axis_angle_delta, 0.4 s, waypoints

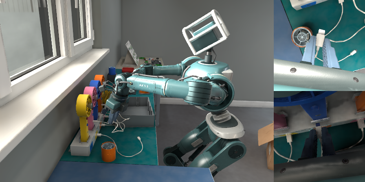R 590 83 110, 56 -2 -83, -3 -100 1, 11. L 519 300 169, 27 -15 -95, -52 -85 -2, 15. Base. Camera 402 1183 631, 1 -94 -34, -100 -2 2

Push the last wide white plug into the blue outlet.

right position: 0.0 0.0 0.0; rotation: 0.16 -0.95 0.26 0.1; gripper: 0.0
left position: 3.9 -0.6 -5.0; rotation: -0.11 -0.18 0.98 29.6; gripper: 0.0
base: 0.0 0.0 0.0
